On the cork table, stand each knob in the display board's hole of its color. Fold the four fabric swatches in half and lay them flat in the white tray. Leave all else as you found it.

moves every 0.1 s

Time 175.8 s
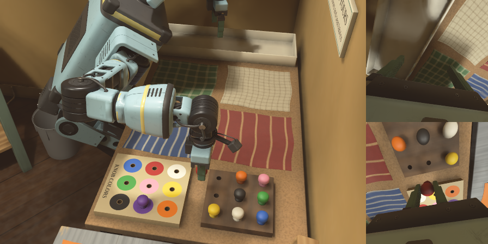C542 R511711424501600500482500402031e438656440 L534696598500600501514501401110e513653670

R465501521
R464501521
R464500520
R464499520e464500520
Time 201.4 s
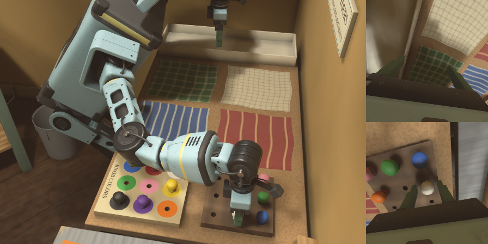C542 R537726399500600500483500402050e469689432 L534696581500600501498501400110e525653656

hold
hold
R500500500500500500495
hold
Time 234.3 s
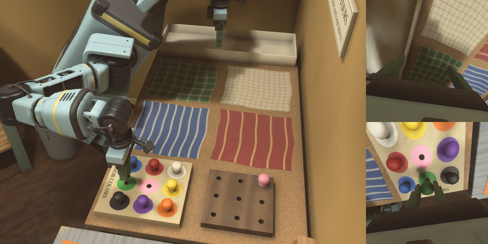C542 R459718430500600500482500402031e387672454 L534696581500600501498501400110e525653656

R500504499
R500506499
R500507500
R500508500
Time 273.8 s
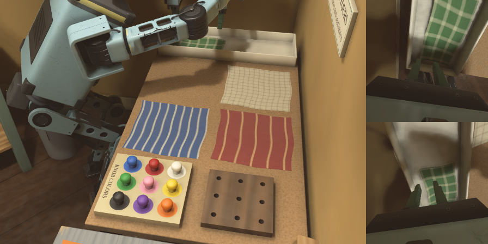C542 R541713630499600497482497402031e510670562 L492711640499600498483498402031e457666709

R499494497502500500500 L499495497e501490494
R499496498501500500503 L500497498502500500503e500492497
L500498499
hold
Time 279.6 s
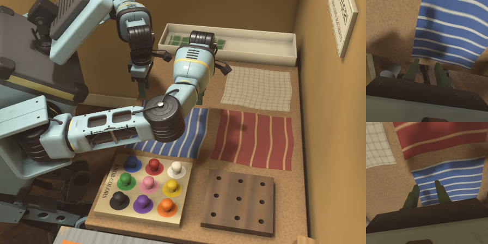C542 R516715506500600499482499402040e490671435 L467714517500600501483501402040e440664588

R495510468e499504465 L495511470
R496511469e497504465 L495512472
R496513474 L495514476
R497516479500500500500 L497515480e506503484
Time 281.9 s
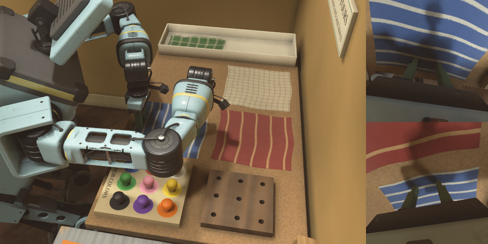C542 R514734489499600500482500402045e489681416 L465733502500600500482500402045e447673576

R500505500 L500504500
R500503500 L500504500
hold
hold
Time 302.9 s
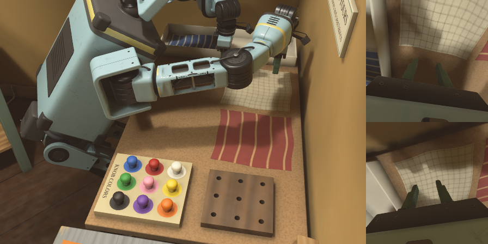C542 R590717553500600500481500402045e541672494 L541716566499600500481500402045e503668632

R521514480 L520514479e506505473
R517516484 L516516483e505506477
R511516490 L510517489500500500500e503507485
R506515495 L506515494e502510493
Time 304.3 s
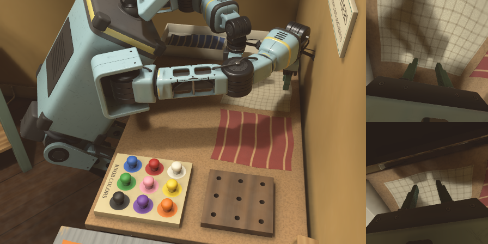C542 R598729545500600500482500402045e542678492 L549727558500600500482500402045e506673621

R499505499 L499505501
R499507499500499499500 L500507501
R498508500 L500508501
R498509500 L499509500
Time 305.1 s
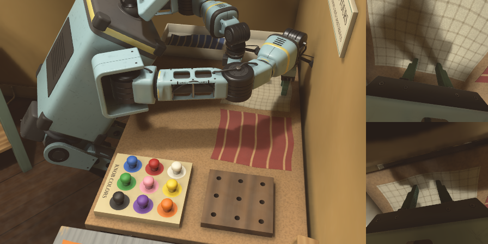C542 R597735545501600500483500401045e542681490 L549733558500600500482500402045e506677621

R500503500 L500503500
hold
hold
R501503500500500501496 L500503500500500500495
hold
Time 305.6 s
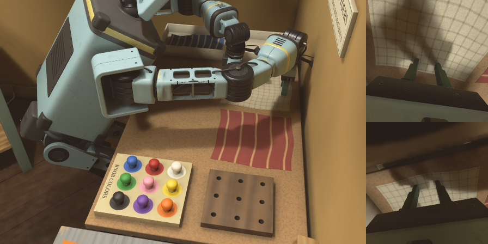C542 R597735544500600500483500402041e542681491 L549733558500600501482501402040e506677621

R500503500500500500500
Re500497498
R500503501500500500494 L500503500500500500495
hold
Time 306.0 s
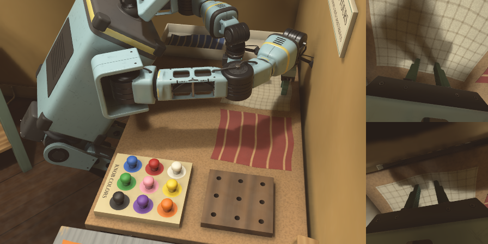C542 R597735544501600499482499402035e542680491 L549733558500600501482501402036e506677621

hold
hold
R500502501501500500495 L500503500499500500494
hold
hold
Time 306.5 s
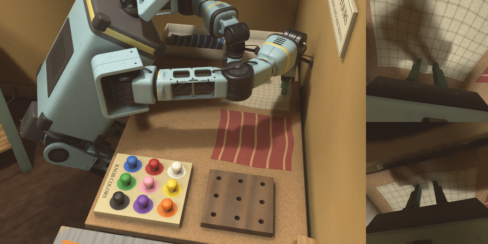C542 R597735544501600500482500402031e542680490 L549733558501600500482500402030e506677622

hold
R500503501500500500495 L500503499500500500495
hold
L500503499
hold
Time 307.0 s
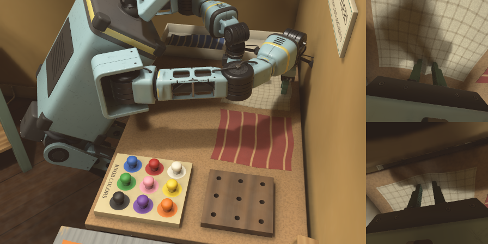C542 R597735544501600499482499402026e542680490 L549733558501600501482501402026e506677622

R500502502501499501494 L500503499500500501495
hold
R500503501500500500500
hold
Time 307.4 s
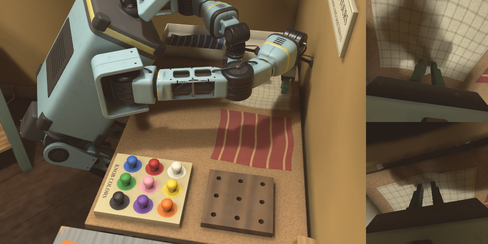C542 R597735544500600499483499402020e542680491 L549733558500600501482501402021e506677621

R501502501501500500495 L500503500499500500495
hold
hold
R500503501500500500500
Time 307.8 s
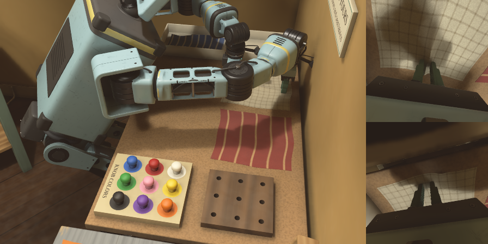C542 R597735544501600500482500402016e542681490 L549733558500600500482500402016e506677622

R500503501500500500495 L500503500500500500494
hold
hold
hold
R500502501500500500494 L500503500500499500495
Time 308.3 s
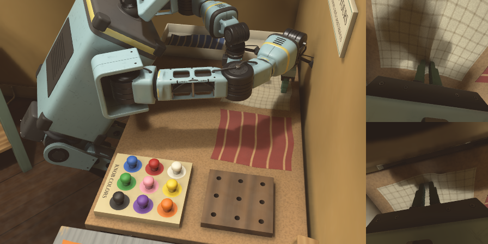C542 R597735544501600499482500402004e542680490 L549733558501600500482500402004e506677622

R500502501500500500494 L500503500500499500495
L500503501500500501495
hold
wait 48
R500501501 L500501500
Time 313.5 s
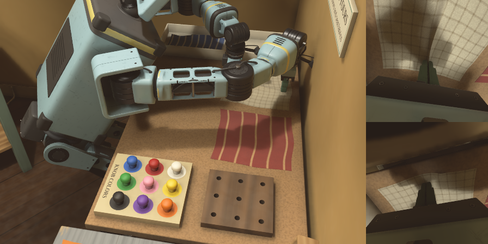C542 R597735544501600499482500402001e542680490 L549733558500600500482500402002e506677622

R500498501 L500499500
R500494501 L500495500
R500490500 L500490500
R500487500 L500486500
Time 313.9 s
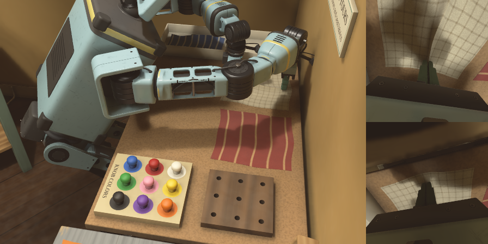C542 R597732545501600499482500402001e542679491 L549730558500600500483500402002e506676622

R500484500501499501500 L500484500e499489499
R500481500 L500481500e499486498
R500479500500500500500 L500479500
R499478499 L499478500
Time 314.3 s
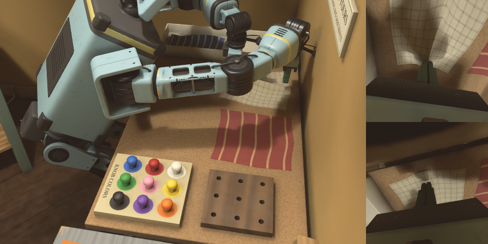C542 R597723545500600500483500401001e542676491 L549722558500600500483500402002e505671621

R499477499 L499478500
R499478498 L499478498
R499478498 L498478497501500500500
R498479497 L497478496
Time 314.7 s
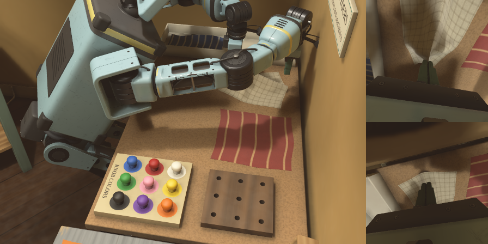C542 R596713544500600500483500402001e541671492 L548712557500600501483501402002e505666620

R497480497 L497479496
R496481497 L497482496
R497483497e497489498 L497484496
R498487497e499490500 L497487496
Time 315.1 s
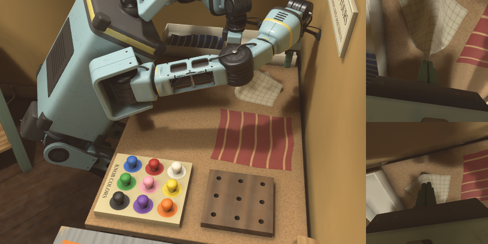C542 R595705543500600500482500402001e540667491 L547704555500600501483501402002e504662617

R498490497e500493500 L498490497
R498493498 L499493498
R499495499 L499495499
hold
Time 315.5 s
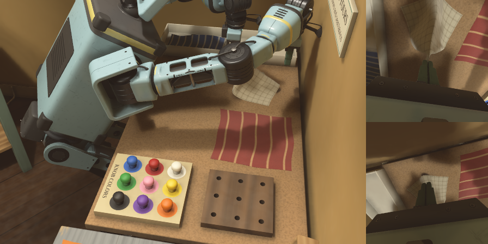C542 R594702542500600500482500402001e540665490 L546701554500600501483501402002e503660616

hold
hold
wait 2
R499501501500500500506 L499502500
R499502501500500500509 L498503500
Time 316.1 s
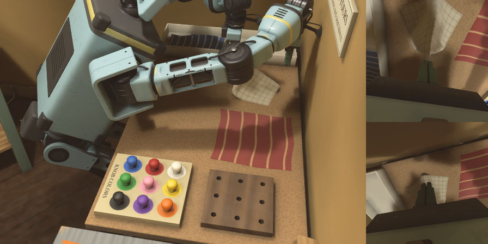C542 R594702542500600500483500402004e540665490 L546701554500600501483501402002e504661616

R498504501 L497505501e500499503
R496506502500500500510 L497507502
R495508503 L495509502
R495509503500500501513 L494512503
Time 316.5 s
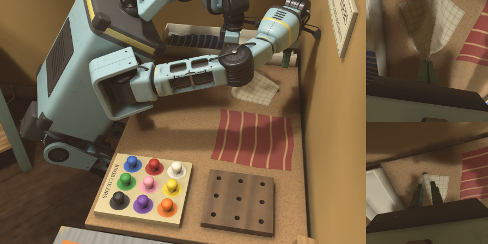C542 R593705543500600500483500402020e540666489 L544704555500600501483501402002e504661619

R495510503 L494514503499500500500
R494511504500500500512 L494515503
R494512503 L494515503
R495511503500500500504 L494515502
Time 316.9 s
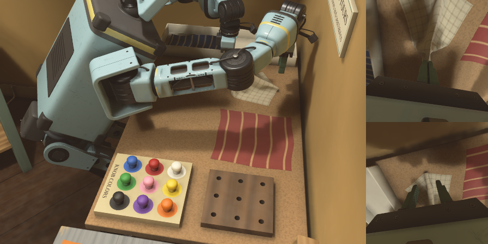C542 R590710544500600500483500402045e541669487 L541711556500600500483500402002e504665623

R495511504 L495515502
R495512504500500500505 L495516503
R495512503 L496516503e500505506
R496512502500500500504 L496516502
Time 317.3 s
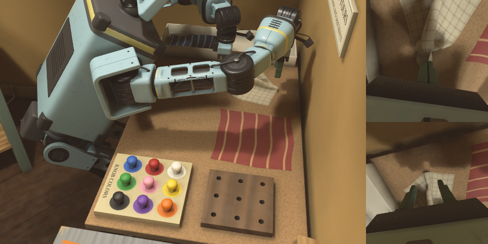C542 R588715546500600500483500401054e541671486 L539718557500600500483500402002e504668625

R497511502 L496515502
R497511502 L497514502
R497509502 L498511502
R498507502500500500503 L499509501
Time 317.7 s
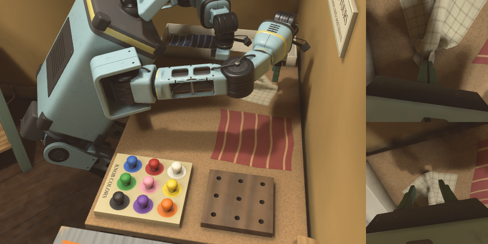C542 R586720547500600500483500401058e541674486 L538724558500600500483500402002e504671627

R498504501 L499507500
R499503501 L499504500
hold
L500501500
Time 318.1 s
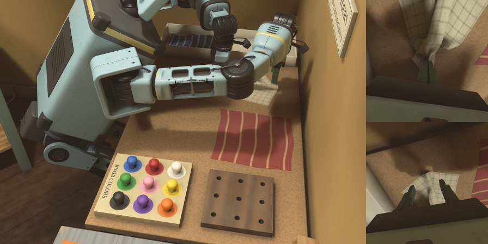C542 R586721547500600500483500402061e541675486 L538726558500600500483500402002e505672627

hold
L500500500
hold
R499501500
R499503500500500500497
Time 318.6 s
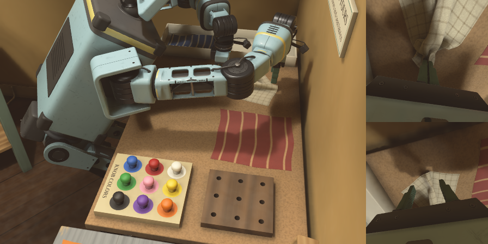C542 R586721547500600500483500401061e541675486 L538726558500600500483500402002e505672627

R500506500
R499507500500501500495
R499509499
R499511499500500500497e500502497
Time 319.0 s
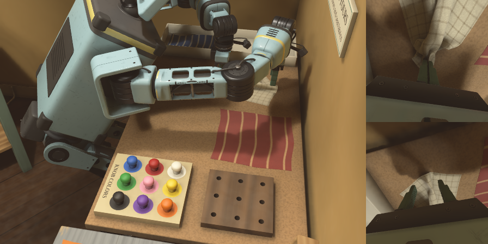C542 R585725547500600500482500402052e542676485 L538726558500600500483500402002e505672627

R499513499
R499513500
R499513500
R499513500
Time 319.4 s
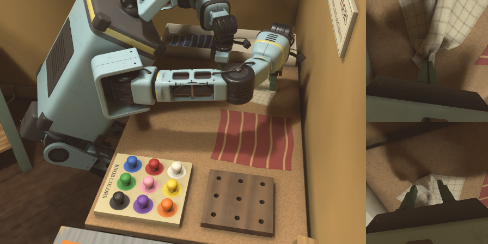C542 R585731547499600500482500402052e542678484 L538726558500600500483500402002e505672627

R500510500
R500508500500500500497
R500506500
R500504500
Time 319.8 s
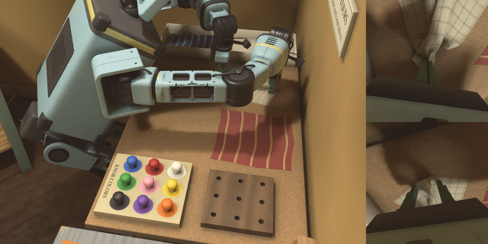C542 R585734547499600500482500402049e542680484 L538726558500600500483500402002e505672627

hold
hold
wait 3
R500500500500500500493
hold
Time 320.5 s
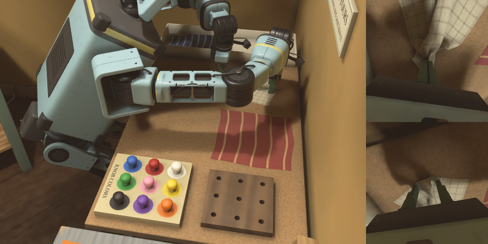C542 R585734547500600500482500402042e542681484 L538726558500600500483500402002e505672627

hold
hold
R500500500500500500492
hold
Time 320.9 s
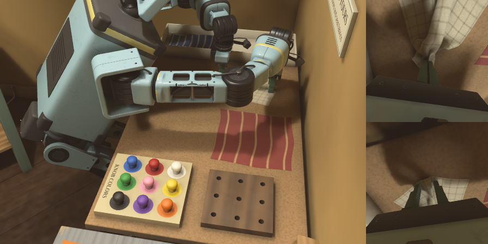C542 R585734547500600500482500402034e542681484 L538726558500600500483500402002e505672627

hold
hold
R500500500500500500493
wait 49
R500500500500500500490
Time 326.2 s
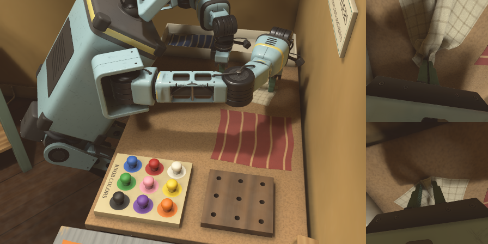C542 R585734547500600500482500402027e542681484 L538726558500600500483500402002e505672627

R500500500500500500490
hold
hold
R500500500500500500493
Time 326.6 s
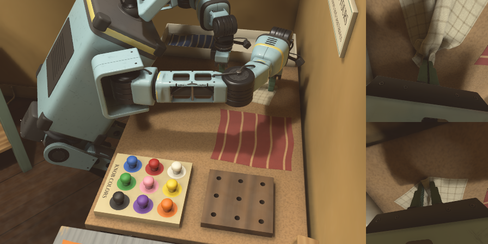C542 R585734547500600500482500402017e542681484 L538726558500600500483500402002e505672627

hold
R500500500500500500494
R500500500500500500494
R500500500500500500495
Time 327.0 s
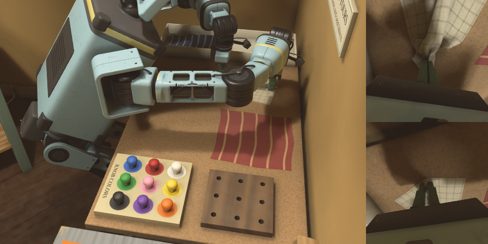C542 R585734547500600500482500402009e542681484 L538726558500600500483500402002e505672627

R500500500500500500495
hold
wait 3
R500499500 L500499500
R500497500 L500497500
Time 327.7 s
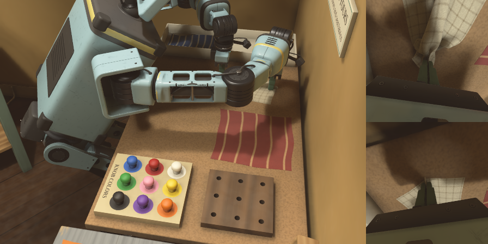C542 R585734547500600500482500402002e542680484 L538726558500600500483500402002e505672627

R501494500 L500495500500501500500
R501492499 L500494500
R500489499 L500492500
R500486499 L500489500
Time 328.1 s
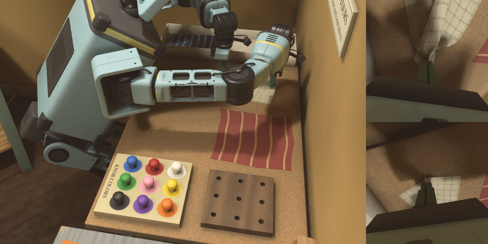C542 R585730547499600500482500402002e542679484 L538722558500600500482500402002e504671627

R501484500 L500487500
R501482500500500499500 L500487500e498489500
R501481499 L501486500
R501481499 L501485500
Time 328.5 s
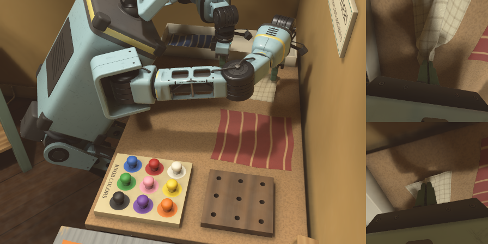C542 R586722547500600500482500402002e541675484 L538716558500600500482500402002e504667627

R502482499 L502485499
R504482499 L504484498
R505482498e499489504 L505485497
R506482497e499487505 L505485497
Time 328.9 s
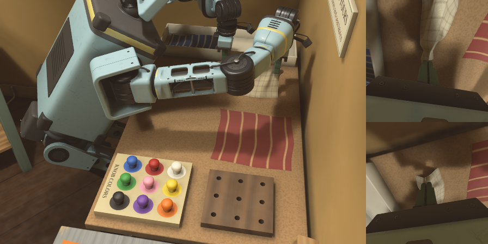C542 R588714546500600500482500402002e541671486 L540709557500600500482500402002e504664625

R508484496 L506485497
R508485496 L508486496
R508487496 L508489496
R508488496 L507490496
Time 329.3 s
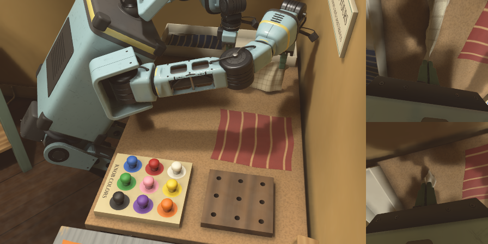C542 R591707544500600500482500402002e541667488 L543704556500600500482500402002e503661621

R506490497 L506491497
R505493498 L505492498
R504495498 L504495498
R503497499 L503497499
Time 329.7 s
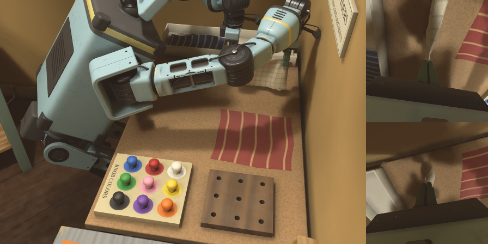C542 R593704543500600500482500402002e540666490 L545701555500600500482500402002e503660618

R501498500
R500499500
hold
hold
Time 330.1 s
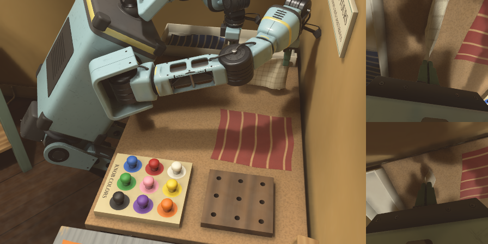C542 R593704543500600500482500402002e540666490 L545700555500600500482500402002e503660618

hold
hold
hold
hold
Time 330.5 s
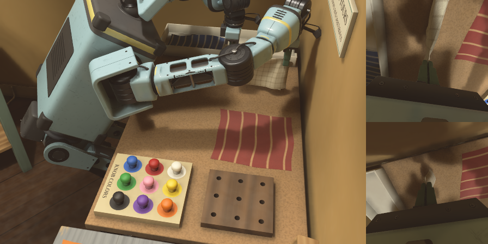C542 R593704543500600500482500402002e540665490 L545700555500600500482500402002e503660618

hold
hold
hold
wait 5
R500501499 L500501499
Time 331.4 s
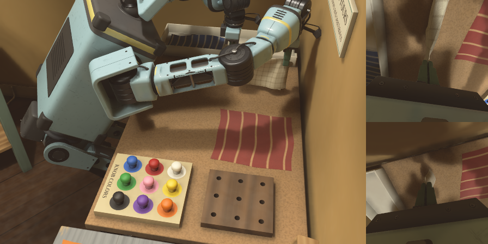C542 R593704543500600500482500402002e540666490 L545700555500600500482500402002e503660618

R500503498 L499502498
R499504497 L499504497
R499505496 L499506496
R499507494 L499507494
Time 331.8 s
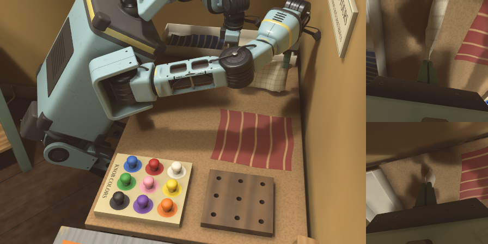C542 R593706541500600500482500402002e540666488 L545702553500600500482500402002e504661617

R499509494 L499508493
R500508494 L499508494
R500506495 L499506496
R499504496 L499504497500499500500
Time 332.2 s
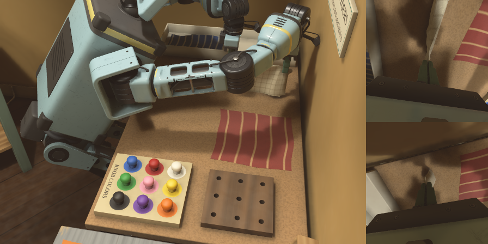C542 R593709539500600500482500402002e541668485 L544705551500600500482500402002e504662615

R499503498 L500503498
hold
hold
hold
